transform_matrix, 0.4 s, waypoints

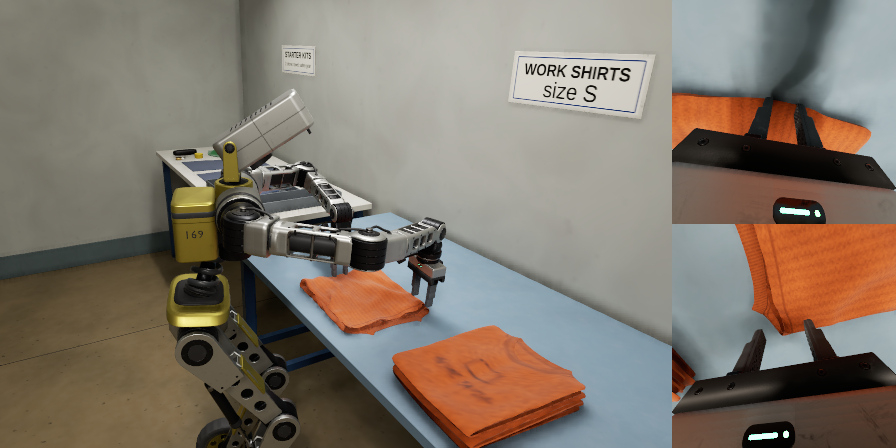R 546 -170 55, -2 7 -100, -25 97 7, 54. L 373 112 16, 0 0 -100, 97 25 0, 31. Base. Camera 10 -1323 724, 22 91 -34, 97 -23 2
right matrix: -0.969 -0.245 -0.024 0.546 -0.246 0.967 0.068 -0.170 0.007 0.072 -0.997 0.055; gripper: 0.054
left matrix: -0.248 0.969 0.000 0.373 0.969 0.248 0.003 0.112 0.002 0.001 -1.000 0.016; gripper: 0.031
base: 0.000 0.000 0.000

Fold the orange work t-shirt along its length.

right matrix: -0.970 -0.242 -0.023 0.546 -0.243 0.968 0.065 -0.170 0.007 0.069 -0.998 0.056
left matrix: -0.246 0.969 -0.003 0.367 0.969 0.246 0.000 0.131 0.001 -0.003 -1.000 0.012
